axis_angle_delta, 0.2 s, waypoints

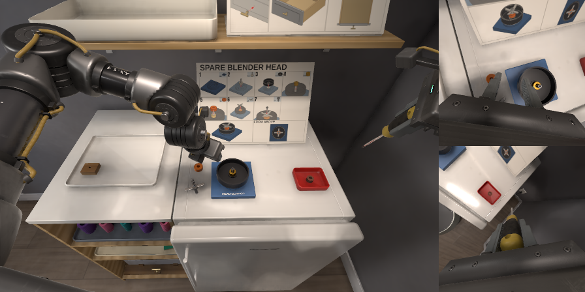R 526 -285 311, 42 -2 -91, 86 -31 41, 33. L 540 129 101, 47 -14 -87, -27 -96 0, 44. Base. Head 12 46. Camera 129 16 587, 67 14 -73, 21 -98 0

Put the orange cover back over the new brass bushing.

right position: 0.0 0.0 0.1; gripper: 0.0
left position: 0.4 3.1 -1.0; rotation: 0.11 0.03 0.99 4.5
base: 0.0 0.0 0.0
head: -0.1 0.0
